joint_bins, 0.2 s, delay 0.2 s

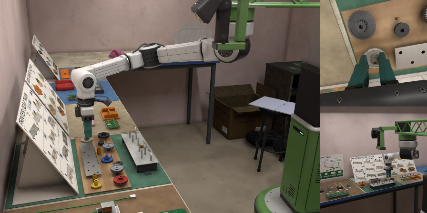R joints 45 78 -96 68 -98 80 -164, 895 -71 41, 0 0 -100, -15 99 0, 23. Torso joints 459. Base. Camera 806 1259 626, -15 -93 -34, -99 15 2

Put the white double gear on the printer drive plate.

128 128 128 128 128 128 128 1 128 128 128 128
